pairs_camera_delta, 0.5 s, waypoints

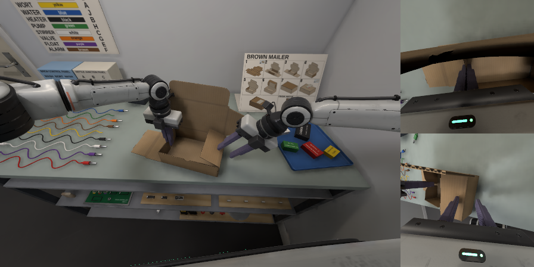R 101 65 527, -52 46 72, 81 53 25, 51. L -133 36 603, 0 66 75, 97 19 -17, 3. Base. Head -6 48. Camera 515, 0 -67 -74

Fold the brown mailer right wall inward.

R: position x=-20 y=+3 z=+14 rotation rx=-5.6 ry=+14.3 rz=-13.0 grip=-9 | L: position x=+3 y=+2 z=+0 rotation rx=-0.6 ry=+0.5 rz=+0.5 grip=-3 | base forward=+0 left=+0 turn_left=+0.0
